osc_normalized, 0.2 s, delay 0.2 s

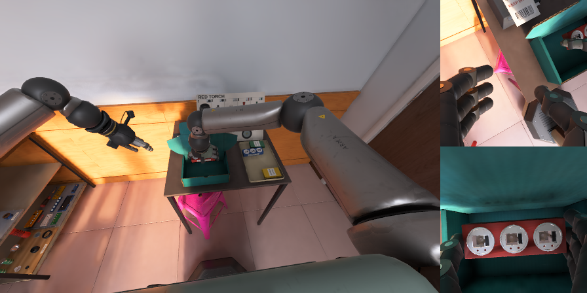R 613 19 918, 44 0 -90, 0 -100 0, 119, tips 0 -69 146, 23 68 147, 0 68 147, -23 69 147. L 595 265 1036, 29 -29 -91, -51 -85 10, 50, tips 0 35 145, 23 -33 147, 0 -33 147, -23 -33 147. Base. Camera 135 -8 1488, 68 -8 -73, -12 -99 0

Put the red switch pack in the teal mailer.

[-0.004, 0.002, -0.173, 0.006, 0.000, 0.007, -0.66, 0.000, 0.000, 0.000, 0.000, 0.000, 0.000, 0.000, 0.000, 0.000, 0.000, 0.000, 0.000, 0.000, 0.000, 0.000, 0.000, 0.000, 0.000, 0.21, 0.000, 0.000, 0.000, 0.000, 0.000, 0.000, 0.000, 0.000, 0.000, 0.000, 0.000, 0.000, 0.000, 0.000, 0.000]
